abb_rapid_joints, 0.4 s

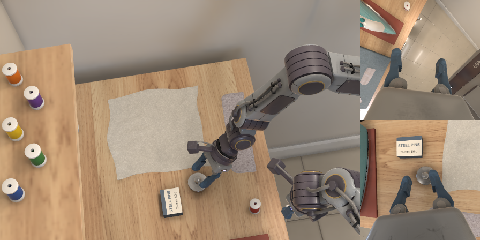R joints 120 3 -3 97 -12 12 164, 515 -215 69, 57 14 -81, 24 -97 0, 36. L joints 139 9 71 96 53 -53 121, 323 -15 308, -11 -24 -96, -93 -31 18, 72. Torso joints 534. Camera 561 398 1480, -1 -48 -88, -99 14 -7
T_ROB_R: MoveAbsJ [119.9,3.1,-3.4,96.6,-12.0,11.5,163.5], vmax, fine, tool0;
T_ROB_R: g_MoveTo 36.1;
T_ROB_L: MoveAbsJ [139.4,9.4,70.9,95.9,53.1,-53.1,120.9], vmax, fine, tool0;
T_ROB_L: g_MoveTo 72.0;
Set_torso [533.8];

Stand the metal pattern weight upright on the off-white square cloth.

T_ROB_R: MoveAbsJ [113.3,9.3,1.9,91.6,-8.2,12.1,157.5], vmax, fine, tool0;
T_ROB_R: g_MoveTo 30.1;
T_ROB_L: MoveAbsJ [139.3,9.4,70.9,96.0,53.1,-53.0,121.0], vmax, fine, tool0;
Set_torso [534.6];
